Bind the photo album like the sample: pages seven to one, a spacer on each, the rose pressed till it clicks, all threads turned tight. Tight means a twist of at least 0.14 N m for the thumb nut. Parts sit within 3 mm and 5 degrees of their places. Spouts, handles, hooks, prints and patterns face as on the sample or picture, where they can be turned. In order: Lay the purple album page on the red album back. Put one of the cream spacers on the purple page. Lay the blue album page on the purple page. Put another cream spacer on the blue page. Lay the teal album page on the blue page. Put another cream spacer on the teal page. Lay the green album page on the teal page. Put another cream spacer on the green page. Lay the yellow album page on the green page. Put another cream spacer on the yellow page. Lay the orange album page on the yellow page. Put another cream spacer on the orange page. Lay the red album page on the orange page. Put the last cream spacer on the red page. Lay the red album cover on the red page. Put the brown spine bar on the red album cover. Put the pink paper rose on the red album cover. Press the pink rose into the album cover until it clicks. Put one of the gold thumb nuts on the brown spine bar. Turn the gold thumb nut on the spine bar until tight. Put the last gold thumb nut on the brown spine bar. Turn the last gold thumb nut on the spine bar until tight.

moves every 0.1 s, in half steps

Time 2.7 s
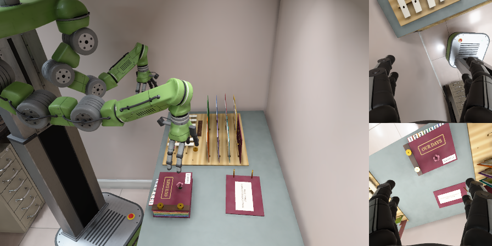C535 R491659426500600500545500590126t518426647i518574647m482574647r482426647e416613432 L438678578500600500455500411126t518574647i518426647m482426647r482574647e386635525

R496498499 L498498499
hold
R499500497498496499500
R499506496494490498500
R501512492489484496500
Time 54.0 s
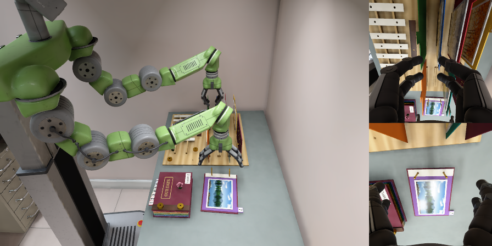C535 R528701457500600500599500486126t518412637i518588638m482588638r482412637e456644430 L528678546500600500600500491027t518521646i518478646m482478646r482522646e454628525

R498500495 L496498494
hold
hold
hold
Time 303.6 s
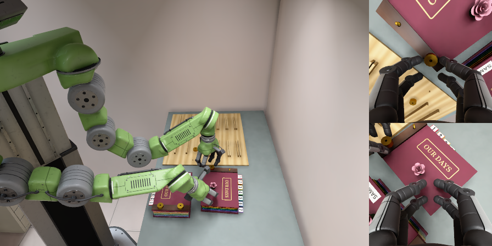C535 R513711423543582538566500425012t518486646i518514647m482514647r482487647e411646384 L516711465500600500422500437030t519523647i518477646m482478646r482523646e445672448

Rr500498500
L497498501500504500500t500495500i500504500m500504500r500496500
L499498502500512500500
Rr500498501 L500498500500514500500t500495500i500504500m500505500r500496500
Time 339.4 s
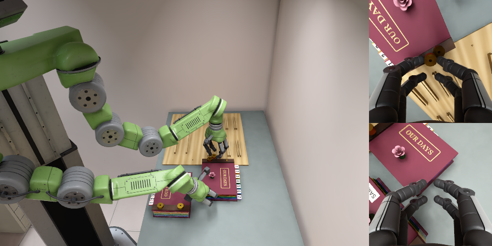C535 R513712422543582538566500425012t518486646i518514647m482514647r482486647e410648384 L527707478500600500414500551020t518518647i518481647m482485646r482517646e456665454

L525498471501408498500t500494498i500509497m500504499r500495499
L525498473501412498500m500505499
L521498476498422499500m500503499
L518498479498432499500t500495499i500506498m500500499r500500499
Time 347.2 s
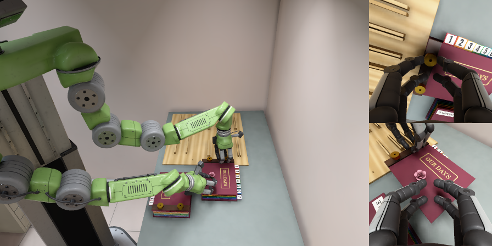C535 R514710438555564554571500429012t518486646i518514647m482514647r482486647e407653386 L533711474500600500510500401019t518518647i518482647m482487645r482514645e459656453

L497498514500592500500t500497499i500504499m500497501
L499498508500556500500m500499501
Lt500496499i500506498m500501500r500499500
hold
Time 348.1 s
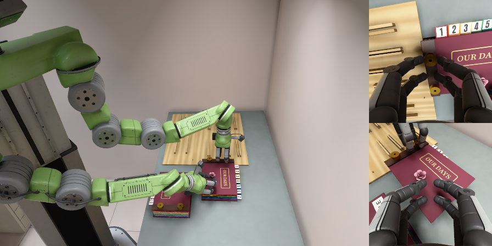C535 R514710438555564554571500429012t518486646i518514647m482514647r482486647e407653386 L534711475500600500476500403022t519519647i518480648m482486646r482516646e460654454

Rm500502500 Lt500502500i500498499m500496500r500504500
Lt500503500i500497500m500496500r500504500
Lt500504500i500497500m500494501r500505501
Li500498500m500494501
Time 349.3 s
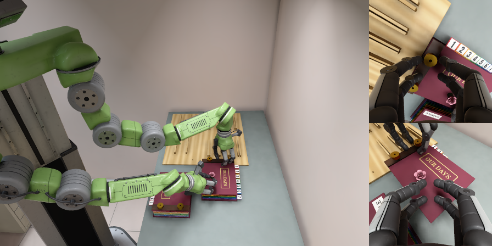C535 R514710438555564554571500429012t518486646i518514647m482514647r482486647e407653386 L534711472500600500549500413030t519524647i518477647m482478647r482523647e459657452

L508496488498398499500
L510498489500396500500
Rm500501501r500498501 L512498491500396500500
L512498496501396498500
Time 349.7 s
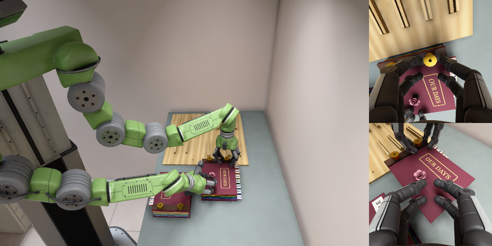C535 R514710438555564554571500429012t518486646i518514647m482514646r482485646e407653386 L537711470500600500596500473030t519524647i518477647m482478647r482523647e462658452

L513498498501398498500
R494506500r500499501 L513498500500398500500
L513498505498396499500
L512498508500396500500
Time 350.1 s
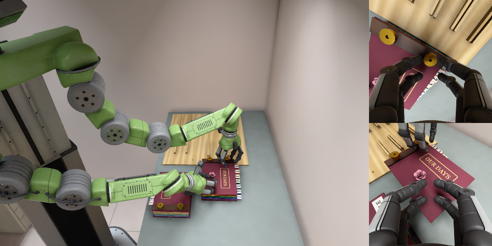C535 R514710438555564554571500429012t518486646i518514647m482514647r482485647e406653386 L540711470500600500587500549030t519524647i518477647m482478647r482523647e465658453

Rr500499501 L509498510500398500500
L509498512500398500500
L505498515501396498500
Rr500499501 L503498516501396498500
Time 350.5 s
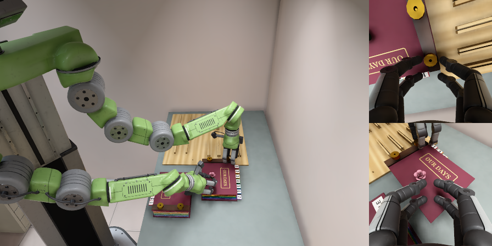C535 R514710438555564554571500429012t518486646i518514647m482514647r482485647e406653386 L542711473500600500527500596030t519524647i518477647m482478647r482523647e468658454

L498498516500396500500
L498496516500398500500
L495498515500398500500
Rr500499500 L491498514500396500500
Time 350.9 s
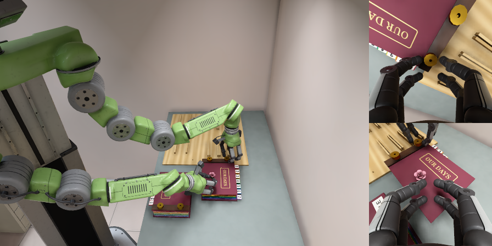C535 R514710438555564554571500429012t518486646i518514647m482514647r482486647e406653386 L542711477500600500451500587030t519524647i518477647m482478647r482523647e468659455

Rm500501500 L487500512500396500500
L483500511500396500500
L482498508501398498500
Rr500500501 L482498504501398498500
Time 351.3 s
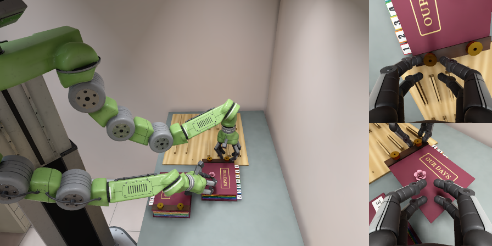C535 R514710438555564554571500429012t518486646i518514647m482514647r482486646e406653386 L539711479500600500404500527030t519524647i518477647m482478647r482523647e466661456

L483498500500396500500
L483498500500396500500
L482498496498400499500
L483498494498404499500
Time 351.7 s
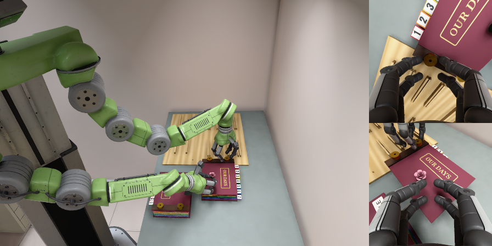C535 R514710438555564554571500429012t518486646i518514647m482515647r482486647e407653386 L536711478500600500412500452030t519524647i518477647m482478647r482523647e463664456

Rm500499500 L488498493500426500500
L495500496500466500500
L498498499500492500500
Rr500499500
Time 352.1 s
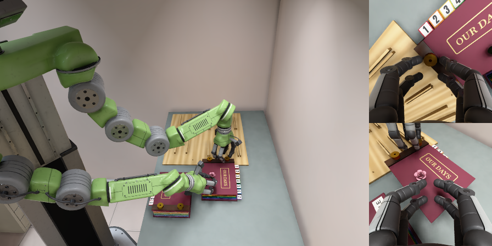C535 R514710438555564554571500429012t518486646i518514647m482515647r482486647e407653386 L535711478500600500427500432030t519524647i518477647m482478647r482523647e462665455

hold
Rr500498500 L498498499500506500500t500494500i500506500m500505500r500495500
Rm500499500 L499500502500512500500
L499500502500512500500t500494500m500505500r500495500
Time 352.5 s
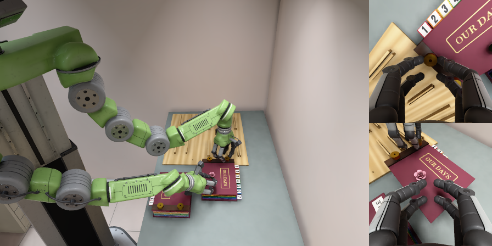C535 R514710438555564554571500429012t518486646i518514647m482514647r482485646e407653386 L535711478500600500423500436021t519519647i518481647m482481647r482519647e462665455

Rm500499500 Lt500496499i500505499m500504499r500496499
Lt500494497i500509496m500508497r500492497
Lt500492496i500512495m500510496r500490496
Rr500500501 L499498502500514500500t500494498i500510497m500506498r500494498
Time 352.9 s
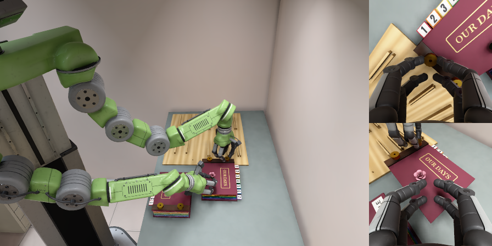C535 R514710438555564554571500429012t518486646i518514647m482514647r482485646e406653386 L535712478500600500421500438018t519517646i518482646m482489644r482511644e462664455

L505498504500542500500t500493498i500511497m500504499r500496499
L509496505500570500500m500502500r500498500
L511498504500592500500i500510497m500501500r500499500
L514498503500606500500t500494498i500508497m500499501r500501501
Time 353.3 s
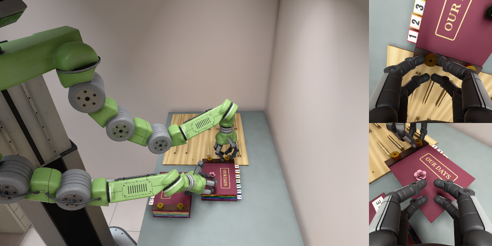C535 R514710438555564554571500429012t518486646i518514647m482514647r482486647e406653386 L538712479500600500400500491018t519517647i518483647m482492643r482509644e465663456

L515498499500610500500t500496499i500506498m500496502r500504502
L515498495500610500500t500497499i500505499m500495502r500505502
L512498491500610500500i500504499m500495501r500505501
L510498489500610500500t500497499i500503499m500496501r500504501
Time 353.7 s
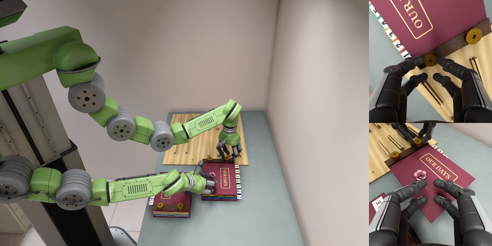C535 R514710438555564554571500429012t518486646i518514647m482514647r482486647e407653386 L541712478500600500427500568019t519518647i518482647m482487645r482513645e467660456

L507498486500610500500m500497501
L505498485500610500500
Rr500499500 L502498484500610500500i500505498m500500499
L498498482498610499500m500501500r500499500
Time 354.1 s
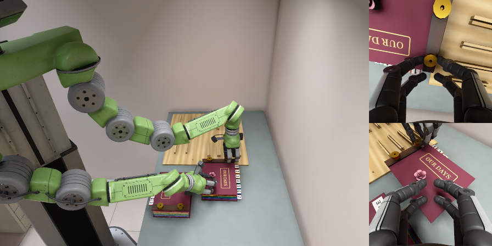C535 R514710438555564554571500429012t518486646i518514647m482514647r482486647e406653386 L543712474500600500502500600019t519518647i518482647m482485646r482515646e468658455

L495498483498610499500
L491498484500608500500t499496499i500506498m500502500r500498499
L488498485501610498500m500502499r500498499
L485498488500610500500m500501499r500499499
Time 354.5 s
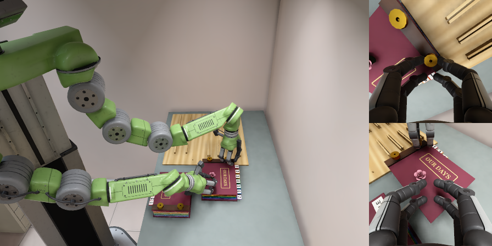C535 R514710438555564554571500429012t518486646i518514647m482514647r482486646e406653386 L541712471500600500575500566019t518518647i518482647m482487645r482513645e466658453

L482498491500610500500i500505499
L481498493500610500500i500504499m500499501r500501501
Rr500500501 L482498498500610500500
L480498501500610500500t500497499m500499501
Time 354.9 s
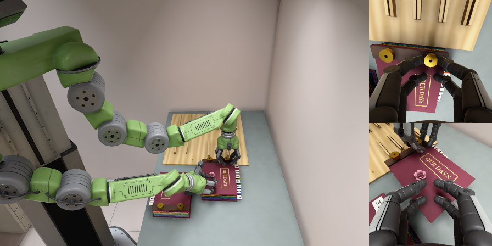C535 R514710438555564554571500429012t518486646i518514647m482514647r482486647e406653386 L538712470500600500599500489019t518518647i518482647m482486646r482514646e463658452

L482498504500610500500m500499500r500501500
L482498508500610500500i500503499m500498500r500501500
L483498511500610500500t500498499r500502500
L486498514500610500500i500502499
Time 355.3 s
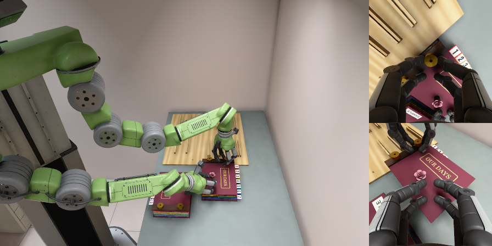C535 R514710438555564554571500429012t518486646i518514647m482514647r482486647e407653386 L534712472500600500558500419020t518518647i518482647m482485646r482515646e460657452

Rr500499500 L490498516500610500500t500497499i500503499r500501500
Rr500500499 L493498514500608500500t500494498i500505498m500503499r500497499
Rr500499500 L496498516500602500500t500493497i500508497m500506498r500494498
Rr500500501 L498498512500576500500i500509497
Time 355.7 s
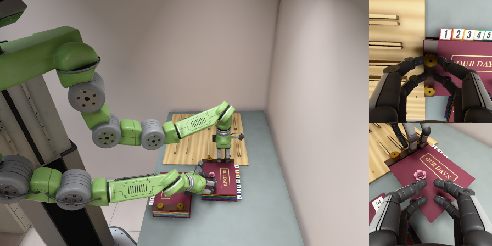C535 R514710438555564554571500429012t518486646i518514647m482514646r482486646e407653386 L533712475500600500485500401019t518518647i518482646m482488645r482513645e459655453

Rr500501500 L498498506501538498500t500494498
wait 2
Rm500500499 Lt500496499i500506498
Lt500499499i500502499
Lt500501500i500499500m500499500r500501500
Rm500500501 Lt500501500i500499500m500498500r500502500
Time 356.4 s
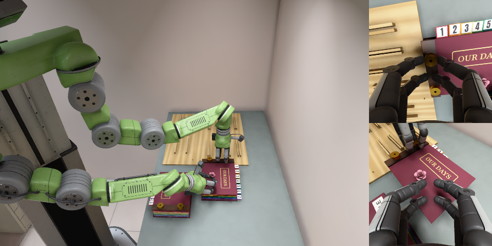C535 R514710438555564554571500429012t518486646i518514647m482514646r482486646e407653386 L533712475500600500476500403021t519519647i518481647m482490644r482511644e459654454

Rr500500501 Lt500502500i500498500m500497500r500503500
Rr500499501 Lt500502500i500497500m500496500r500503500
Lt500504500i500496500m500496501r500504501
Rm500501500 Lt500502500i500497500m500493501r500507501
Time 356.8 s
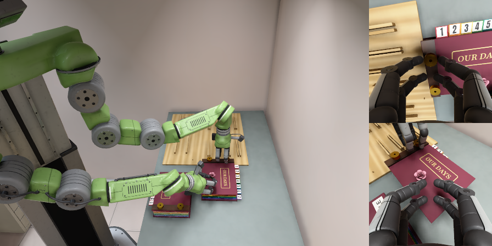C535 R514710438555564554571500429012t518486646i518514647m482513646r482486647e407653386 L533712475500600500476500403027t519522647i518478647m482486644r482514644e459654454

Lt500502500m500493502r500507502
Lm500493502r500507502
Rm500502501 L498498499500496500500
L498498495500472500500m500497501r500503501
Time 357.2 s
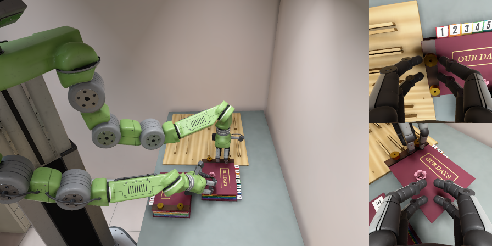C535 R514710438555564554571500429012t518486646i518514647m482514646r482487646e407653386 L533712475500600500480500402030t519523647i518477647m482479646r482521646e459654454

L497498490500444500500
L498498489500420500500
Rr500498501 L501500485500402500500r500501500
L505498485500394500500
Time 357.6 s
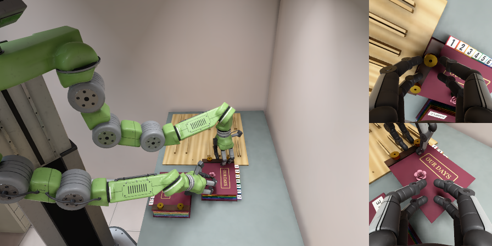C535 R514710438555564554571500429012t518486646i518514647m482513646r482487646e407653386 L534712472500600500543500410030t519523647i518477647m482478647r482523647e459656453

L507498486500392500500
L510498489500392500500
L512498491500392500500
Rm500503501 L513498494501392498500
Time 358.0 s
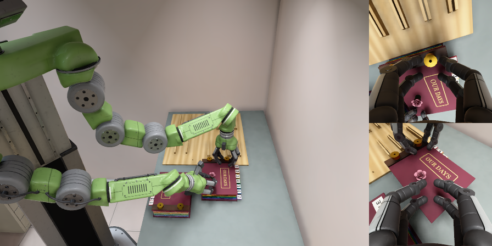C535 R514710438555564554571500429012t518486646i518514647m482513646r482487646e407653386 L537711470500600500595500470030t519523647i518477647m482478647r482523647e462658452

L514498497501392498500
L515498501500392500500
Rr500497501 L513498505498392499500
L512498507498392499500
